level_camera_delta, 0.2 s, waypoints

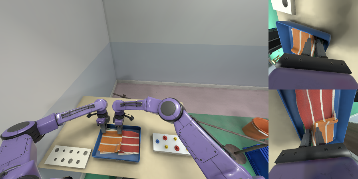R -104 676 262, -4 91 -41, -8 -41 -91, 19. L -222 677 271, 0 91 -41, 7 41 91, 19. Base. Head 3 44. Camera 1536, 0 70 72, 100 0 0

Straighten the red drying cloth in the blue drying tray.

R502473517500500500500 L502473516 B500500500
